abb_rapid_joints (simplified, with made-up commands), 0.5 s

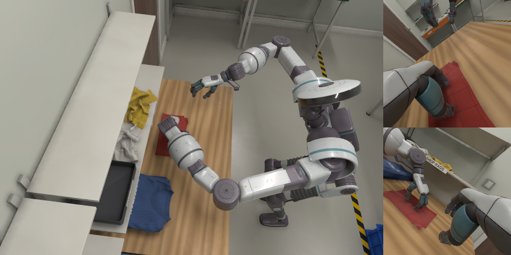R joints 92 76 -55 133 40 -51 53, 700 -261 938, 42 11 -90, 87 24 43, 55, tips 21 20 153, 30 96 155, 5 96 155. L joints 116 25 -84 78 104 -61 -43, 828 -56 807, 3 1 -100, -3 100 0, 56, tips 21 -20 153, 30 -96 155, 5 -97 155. Torso joints 295. Base. Camera 713 890 2194, 1 -59 -81, -99 -10 7
T_ROB_R: MoveAbsJ [91.5,75.9,-54.5,133.0,39.8,-51.5,53.3], v10, fine, tool0;
T_ROB_R: g_MoveTo 55.4;
T_ROB_R: Set_thumb [21.0,20.0,153.2];
T_ROB_R: Set_index [30.1,95.6,154.7];
T_ROB_R: Set_middle [5.3,96.0,154.5];
T_ROB_L: MoveAbsJ [116.2,25.3,-83.9,77.6,104.2,-60.6,-43.2], v10, fine, tool0;
T_ROB_L: g_MoveTo 56.5;
T_ROB_L: Set_thumb [20.9,-19.7,153.1];
T_ROB_L: Set_index [29.9,-96.2,154.9];
T_ROB_L: Set_middle [5.4,-97.0,154.6];
Set_torso [295.0];
Set_base [0.0,0.0,0.0];

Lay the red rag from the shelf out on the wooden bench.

T_ROB_R: MoveAbsJ [91.5,75.9,-54.5,132.9,39.8,-51.5,53.2], v10, fine, tool0;
T_ROB_R: g_MoveTo 55.7;
T_ROB_R: Set_thumb [21.1,20.1,153.2];
T_ROB_R: Set_index [30.1,95.5,154.7];
T_ROB_R: Set_middle [5.4,95.7,154.5];
T_ROB_L: MoveAbsJ [115.6,25.3,-83.9,77.4,103.8,-60.3,-43.6], v20, fine, tool0;
T_ROB_L: g_MoveTo 56.7;
T_ROB_L: Set_thumb [21.1,-20.4,153.4];
T_ROB_L: Set_index [29.9,-95.5,154.9];
T_ROB_L: Set_middle [5.4,-96.3,154.6];
Set_base [-0.1,0.0,0.0];
